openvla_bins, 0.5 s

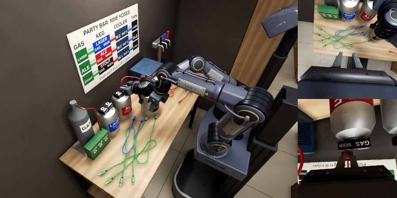R -170 -75 1163, -69 -9 71, -64 51 -56, 14. L 21 37 857, -23 62 75, 48 -59 65, 31. Base. Camera 1759, 1 -73 -68

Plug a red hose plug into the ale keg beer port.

128 121 122 128 128 128 0 127 128 128 128 128 128 71 128 128 128
